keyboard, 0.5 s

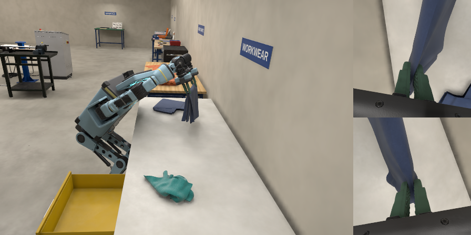R 107 499 1622, 40 91 -11, 88 -41 -25, 9. L 164 501 1822, 40 91 -11, -88 41 24, 8. Base. Camera 1614, 2 39 92, 100 -5 0

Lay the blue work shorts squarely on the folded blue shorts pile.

R> x4 L> x2 B -26 78 -0.3
